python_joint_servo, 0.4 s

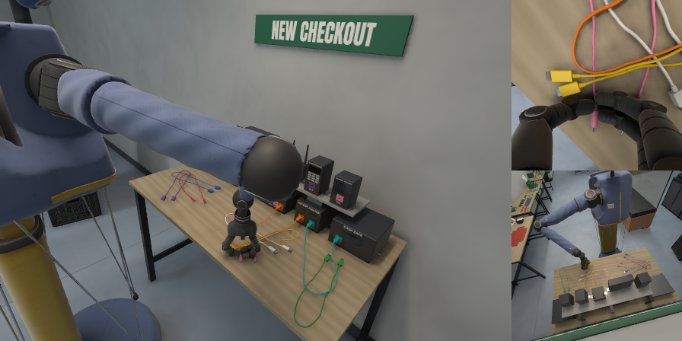R joints 72 79 -109 121 -59 -23 170, 450 -500 3, 1 -1 -100, 74 -67 1, 1, tips 0 -14 159, 15 6 160, -15 12 160. Torso joints 829. Base. Camera -145 -1050 787, 68 58 -45, 67 -74 6
arm.servo_j([1.255, 1.370, -1.909, 2.118, -1.023, -0.393, 2.959])
arm.gripper.move(0.001)
arm.move_thumb(0.000, -0.014, 0.159)
arm.move_index(0.015, 0.006, 0.160)
arm.move_middle(-0.015, 0.012, 0.160)
torso.move(0.829)
base.move(0.000, 0.000, 0.000)

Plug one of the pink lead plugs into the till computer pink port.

arm.servo_j([1.259, 1.374, -1.905, 2.124, -1.032, -0.390, 2.962])
arm.move_thumb(0.000, -0.010, 0.157)
arm.move_index(0.015, 0.004, 0.158)
arm.move_middle(-0.015, 0.009, 0.159)
